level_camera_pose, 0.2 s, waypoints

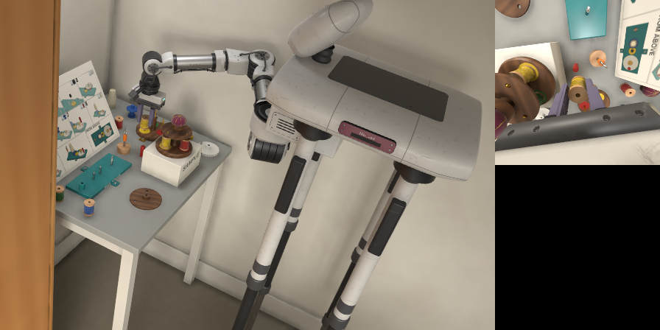R -137 1015 1614, 1 100 -1, -96 1 28, 31. Base. Camera 1170, 13 57 81, 97 -23 0
R466754653501600499404501528031 B500500500

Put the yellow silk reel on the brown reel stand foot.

R465754668501600500407501536025
